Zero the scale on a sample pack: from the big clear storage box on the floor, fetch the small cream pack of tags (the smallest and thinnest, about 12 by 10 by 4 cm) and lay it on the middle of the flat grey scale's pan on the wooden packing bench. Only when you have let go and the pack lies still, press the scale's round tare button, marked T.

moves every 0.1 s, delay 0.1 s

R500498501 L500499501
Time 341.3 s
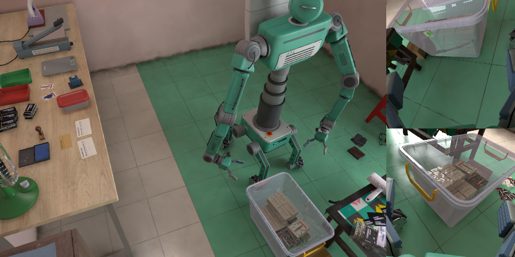C547 R573893524589527462461501408116e546796551 L700893566447541426426521564116e739788621

B500500498
B500500492
B500499485
B499499477
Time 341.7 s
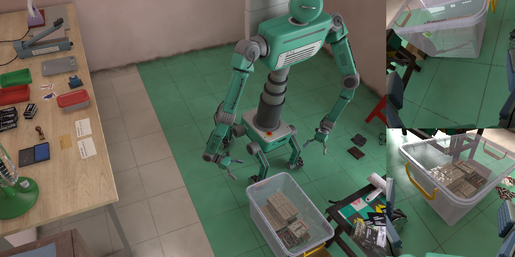C547 R572893525588527461459501409116e545796552 L699893564446542427428521566116e739788619

L500498500 B499499470
B499499462
B499498456
B498498450
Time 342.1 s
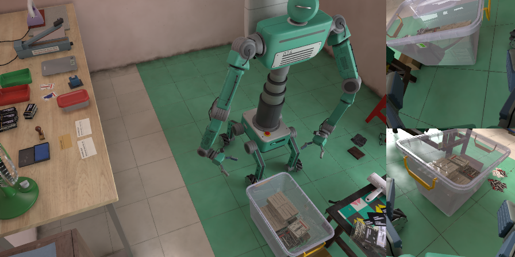C547 R561893532584527452450501413116e538796560 L691893558439542433435521573116e737788610

B498498444
B498498438
B498498433
B498498429
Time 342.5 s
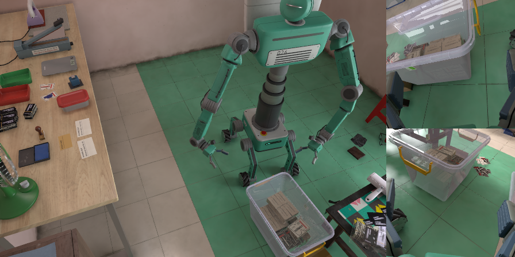C547 R541893549572527436433501425116e524796583 L674893547426542447451521584116e729788587

B498498425
B497497422
B497497421
B497497419
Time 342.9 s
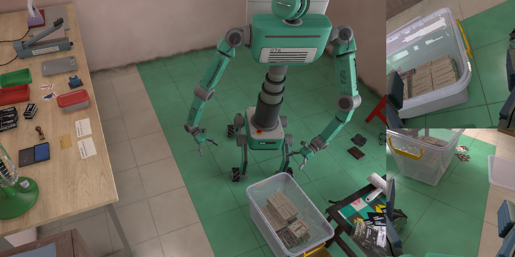C547 R526893569557527423419501441116e517796602 L656893540417542463469521593116e720788571

B498497418
B498497418
B497498419
B497498420
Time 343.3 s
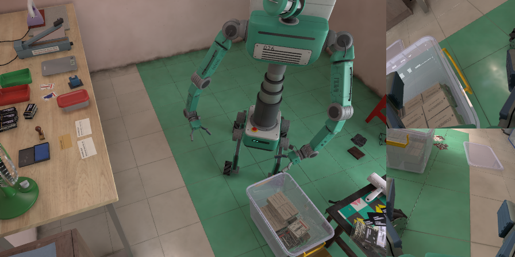C547 R512893601533527410406501466116e513796640 L629893537410542488496521598116e696788546

R501498500 B498498422
B498497425
B498497429
B498498433
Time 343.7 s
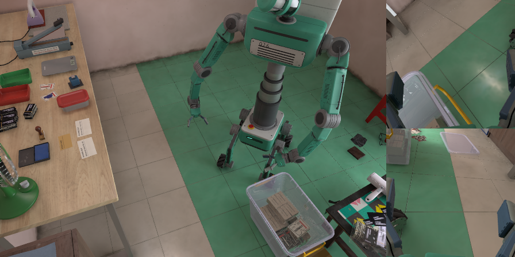C547 R508893629512527404401501488116e517796667 L607893540409542509519521596116e674788534

B498498438
B498498444
B498498449
B499499455
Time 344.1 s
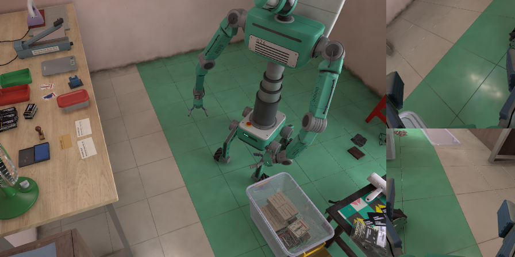C547 R509893649496527404400501504116e523796682 L592893546412542523534521592116e660788529

B499499462
B499499469
B499499476
B500499484
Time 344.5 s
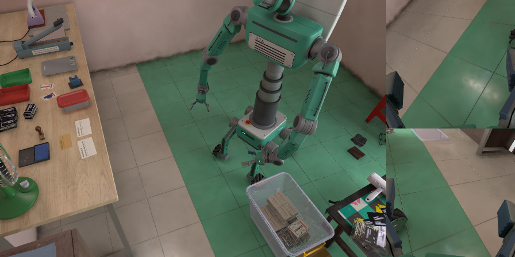C547 R512893664485527405401501516116e531796697 L582893551415542533545521587116e645788526

B500499492
hold
hold
hold
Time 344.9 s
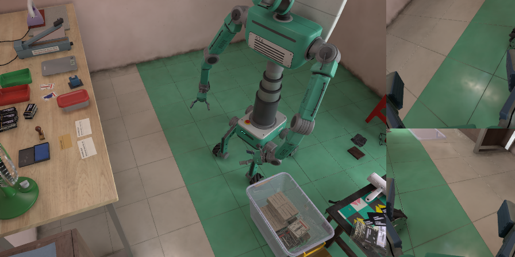C547 R512893665483527405402501518116e532796698 L581893552416542535546521586116e643788526

L506496485501497498492
L512493469502493495500
L516490458503491493500
L519490455503490492500
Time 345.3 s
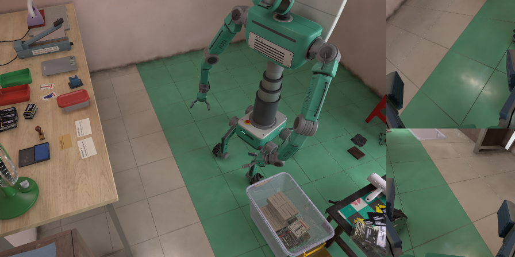C547 R512893665483527405402501517116e532796698 L585891540416547528539516591108e647783518

L520490453503490492500
L521490454503489492500
L522490454503489491500
L523490455503489491500
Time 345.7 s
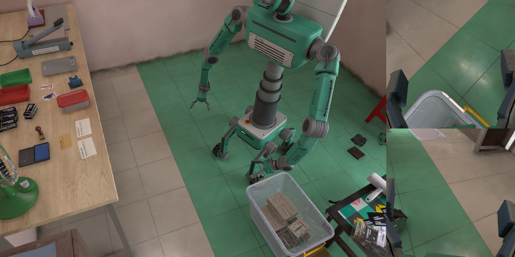C547 R512893665483527405402501517116e532796698 L594887520419557517525507596108e654773507

L524491455503489492500
L526491456503489492500e511480484
L527491456502488492500e511480485
L528491458502488492500
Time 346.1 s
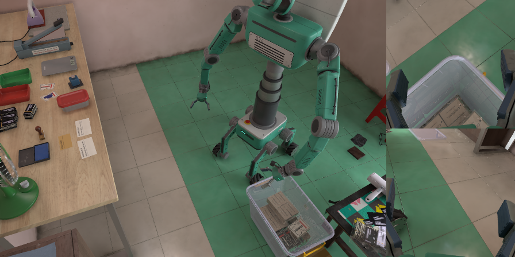C547 R512893665483527405402501517116e532796698 L605883500425566505508501600108e660764499

L530492459503488491500
L531492459503487491500
L532493460503487491500
L534493462502487492500
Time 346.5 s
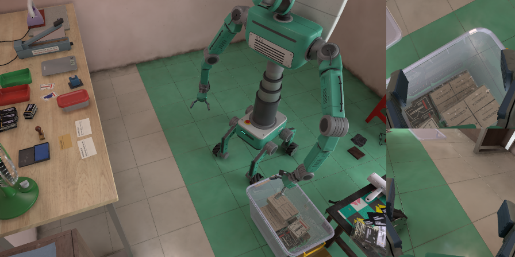C547 R512893665483527405402501517116e532796698 L619881482435576495489496599108e666756494

L536493464502487492500
L539494467502487491500
L540494468502487492500
L543495471502487492500
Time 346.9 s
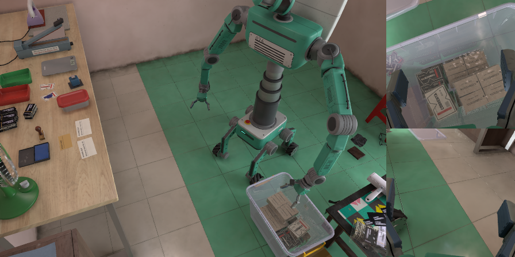C547 R512893665483527405402501517116e532796698 L633879468445583487471496596108e670752492

L544496474502486492500
L545497477501486492500
L542498483501488493500
L536498487501490494500
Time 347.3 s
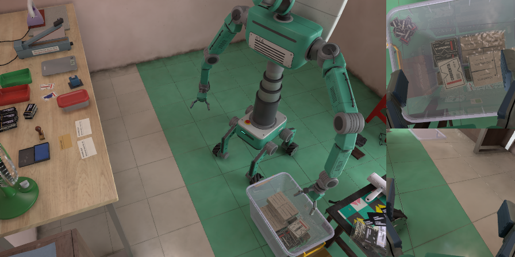C547 R512893665483527405402501517116e532796698 L653878457459589479451498587108e676748491

L520498493
L507498498
L501499501499500499500
hold
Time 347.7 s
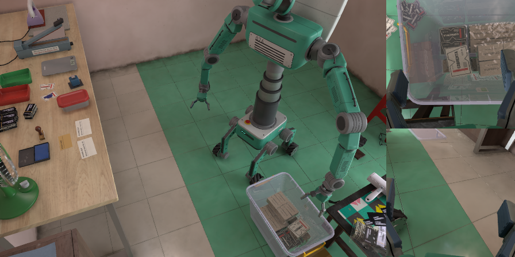C547 R512893665483527405402501517116e532796698 L660878454464590477446499584108e679747491

hold
hold
R500502501e501503500 L499500501
R500506501e501508500 L499505501e495508500
R501512500e500513500 L500511501e495513500
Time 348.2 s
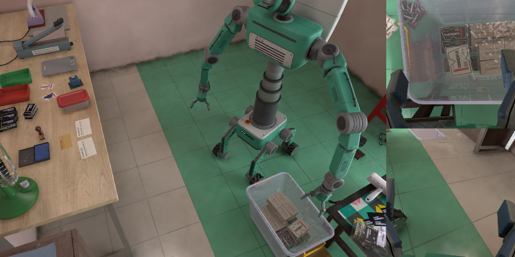C547 R512894665483527405402501517116e532798698 L660879454464591477446500584108e679749491

R500517500e499517500 L500515500e498518500
R500521501e503522500 L501519501e499522500
R500524501e513527502 L500523501e498526502
R501525500e520529503 L500524501e497527502
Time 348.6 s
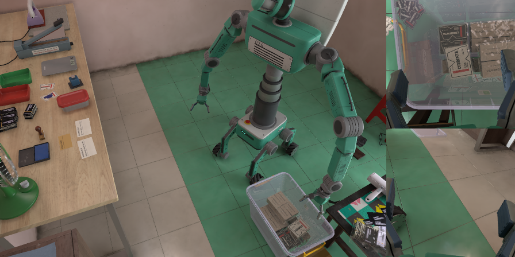C547 R512902665484527405402501517116e535808699 L660887454464591477446500584108e678759491

R500522501e511524502 L500520500e498523501
R500520501e501521500 L500518500e499521500
R499519500e499520499 L500518501e500520500
R500518500e496519499 L500517501e500519500
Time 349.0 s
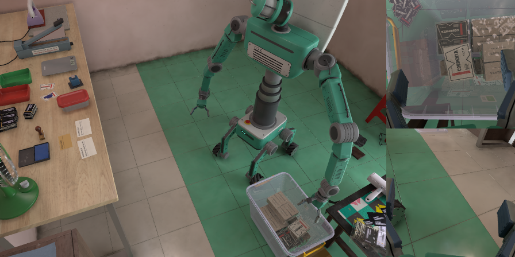C547 R512913665484527405402501517116e538818699 L660897454464591477446500584108e677768491

R500519501e499520500 L500517501e499520500
R500519501e497519500 L500517500e500520500
R501519500e499520500 L499518500e500521500
R499518500e498519499 L500517500e500520500
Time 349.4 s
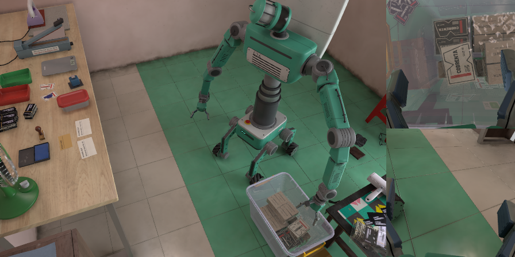C547 R512921665483527405402501518116e538827699 L660906454464590477446500584108e677777491

R500519500e501520500 L500518501e499520500
R500520500e503521501 L500518501e499521500
R500520501e501521500 L500518501e499521500
R500519501e496519499 L500517501e500520500
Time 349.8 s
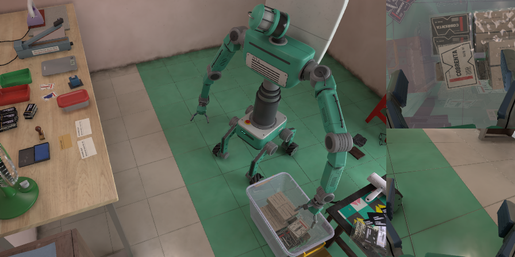C547 R512930665483527405402501517116e538836699 L660915454464590477446500584108e677786491

R500519500e497519499 L500518500e500520500
R500519500e498519499 L500518500e500520500
R500519500e498519499 L500518501e500520500
R500519500e500520500 L500518501e499520500
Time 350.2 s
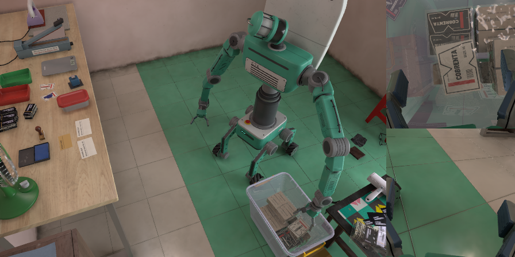C547 R512939665483527405402501517116e537844699 L660924454464591477446500584108e677795491

R500518501e496518500 L500516500e500519500
R500514501e483513498 L500513500e502515498
R499509500e482507497 L500507500e502509498
Re492504498 L500502500e501504499
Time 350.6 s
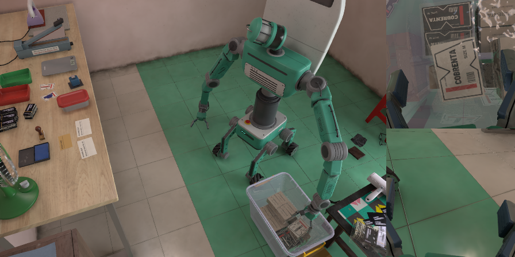C547 R512946665483527405402501518116e532850698 L660932454464590477446500584108e678801491

hold
R500499500
hold
hold
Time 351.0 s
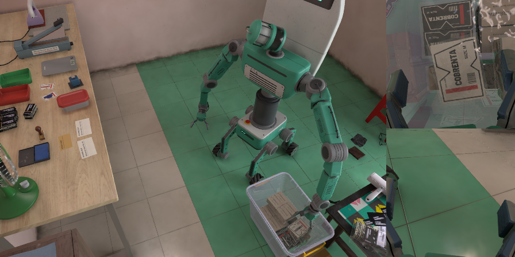C547 R512947665483527405402501517116e532851698 L660932454464590477446500584108e678801491

hold
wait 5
L497511499502498498500
L495524498504497495500
L494527499503498496500
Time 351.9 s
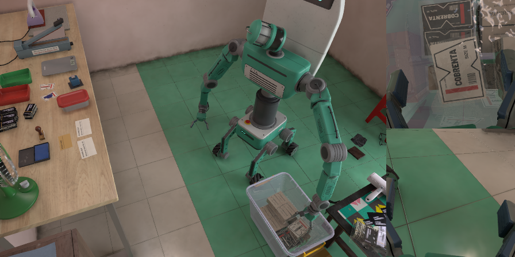C547 R512947665483527405402501518116e532851698 L659936453467592478444499583108e673807493

L497523499501499498500
L499520500
L499519501
L500518500
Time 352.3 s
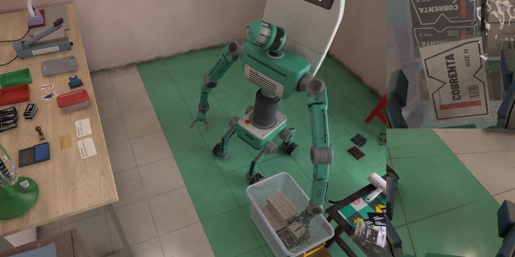C547 R512947665483527405402501517116e532851698 L658947453470593480443499582108e668821500

L500516500
L499508501
L500501501
hold
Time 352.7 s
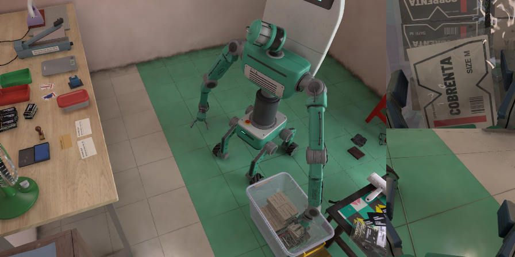C547 R512947665483527405402501517116e532851698 L658952453470593480443499582108e667828505

L501498500500500499490
hold
hold
hold
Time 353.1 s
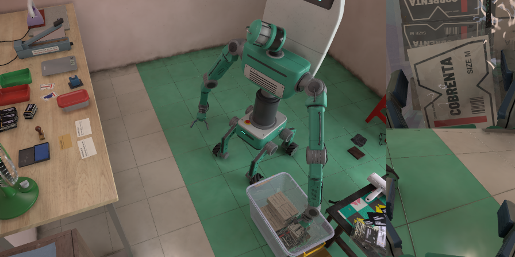C547 R512947665483527405402501517116e532851698 L658952453470593480443500582108e667828505

hold
hold
hold
L500498500499500500496
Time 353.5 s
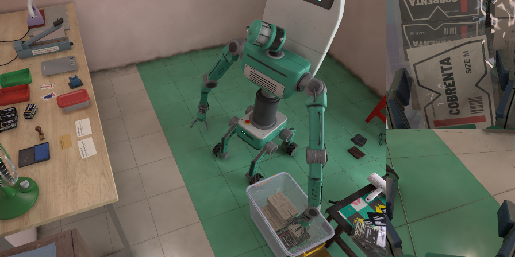C547 R512947665483527405402501517116e532851698 L658952453470593480443499582101e667828505

hold
L500498500500500500500
hold
hold
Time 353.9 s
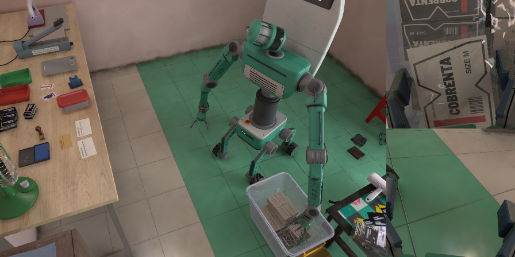C547 R512947665483527405402501517116e532851698 L658952453470593480443499582100e667828505

hold
hold
hold
L499496501
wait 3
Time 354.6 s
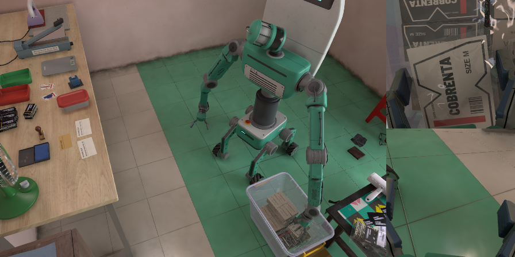C547 R512947665483527405402501517116e532851698 L658952453470593480443500582100e667827504

L501486500
L501472499
L500458499
L500450501500500500500
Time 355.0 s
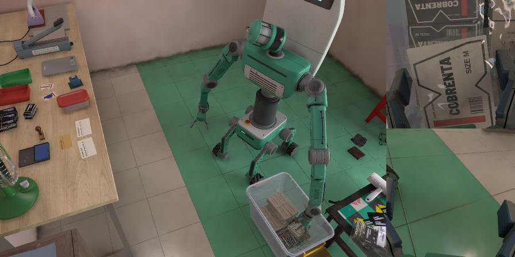C547 R512947665483527405402501517116e532851698 L658945453470593479443500582100e670813495

L500444501e523438475
L499442502e524440482
L495442501500500500500e529445489
L490443499500499500500e521447493
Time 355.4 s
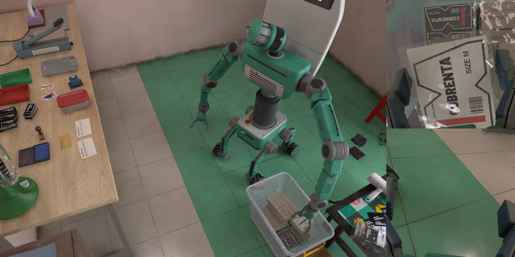C547 R512947665483527405402501517116e532851698 L658922453471593479443500582100e682787487

L482446498501498499500
L476448496500496498500
L474449495500495498500
L474448493499495499500
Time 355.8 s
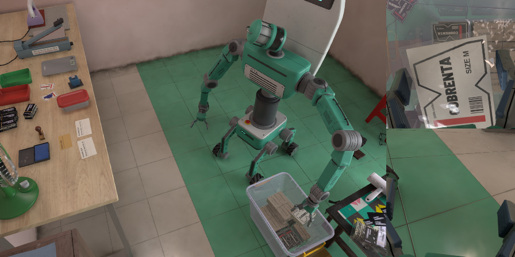C547 R512947665483527405402501517116e533851698 L650899451473594478439501579100e674764485

L475449496499495499500
L474449496498494499500
L475449496498494499500
L475449497498494500500
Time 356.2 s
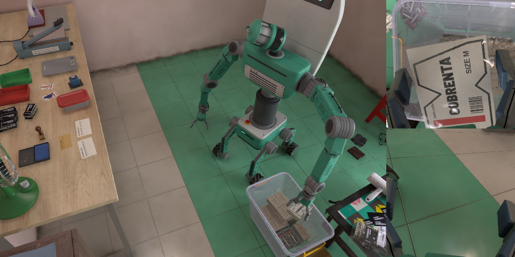C547 R512947665483527405402501517116e532851698 L639878449476593474433503574100e661744489

L475449499498493500500
L475449500498493500500
L475449500497493500500
L475449501497493501500
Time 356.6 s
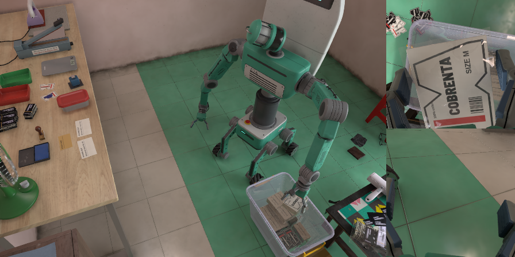C547 R512947665483527405402501517116e532851698 L628856448478592468425505566100e651726498

L474449503497493501500
L475449503497493501500
L476450504496493502500
L476450504496492502500
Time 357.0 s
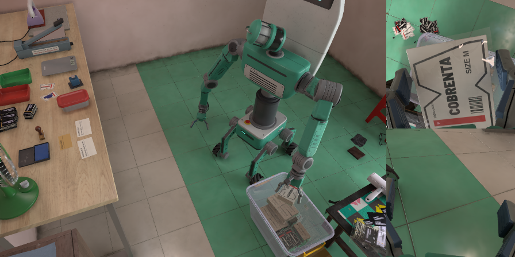C547 R512947665483527405402501517116e532851698 L618837449481591462419507558100e646714508

L476450505496491502500
L475450506496492502500
L476449507495492502500
L476449508495491502500
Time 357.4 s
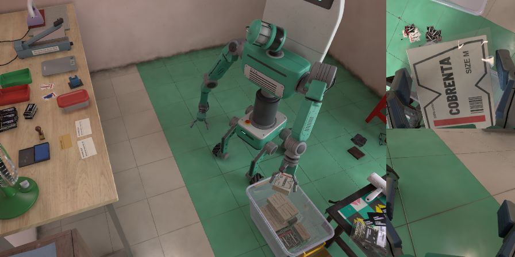C547 R512947665483527405402501517116e532851698 L605813451483587453411508546100e640699527

L476450509495491503500e494483532
L477450509494491503500e497485530
L478450509494490503500e494488532
L477450510494490504500e494490531
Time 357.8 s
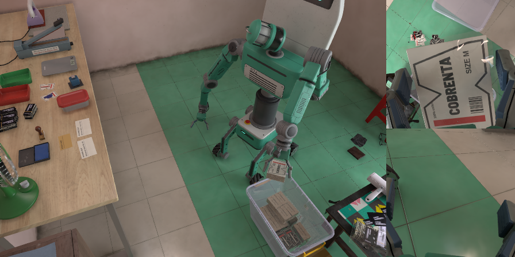C547 R512947665483527405402501517116e532851698 L595791455487582444405507532100e637692542

L477451511494491504500e495491528
L478450511493490503500e493493527
L478451512493490504500e495495524
L478452513493490504500e495497522
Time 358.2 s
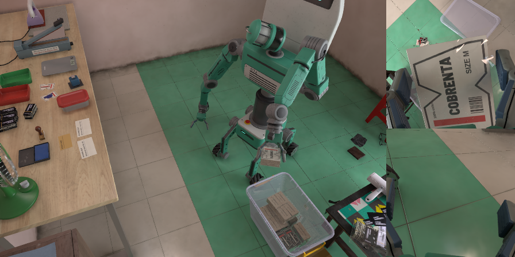C547 R512947665483527405402501517116e532851698 L584769460493575434401505516100e636688555

L481456512494491503500e496498516
L484463510495492503500e498499508
L492478505497495502500e500500502
L499492501
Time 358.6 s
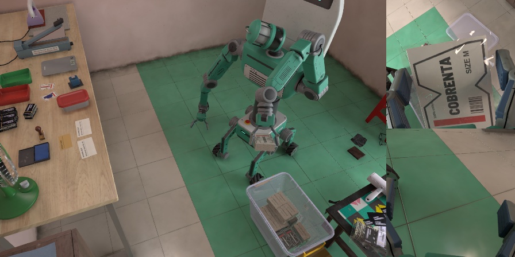C547 R512947665483527405402501517116e532851698 L576752465498569427400500503100e635687560

hold
hold
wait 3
L503499500
hold
